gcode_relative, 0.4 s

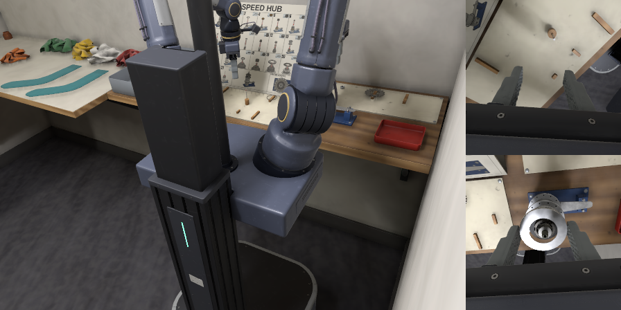R 443 -122 1040, 0 0 -100, 0 -100 0, 59. L 385 196 975, 1 0 -100, -84 -54 0, 52. Base. Camera -661 -476 1501, 67 46 -58, 51 -86 -9

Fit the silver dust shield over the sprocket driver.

T1 G91 G1 X-16.0 Y0.1 Z-30.0 A0.0 B0.0 C0.0 S49.3
